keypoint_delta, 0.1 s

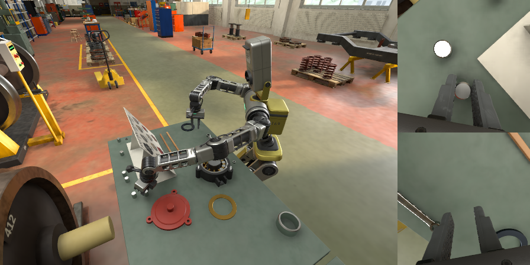R -18 650 989, 0 100 0, -100 0 8, 28. L -257 740 563, -28 95 14, 45 0 90, 21. Base. Camera 774, 0 58 82, 100 0 0

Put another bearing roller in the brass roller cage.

L500494501499500496503500504 B500500500
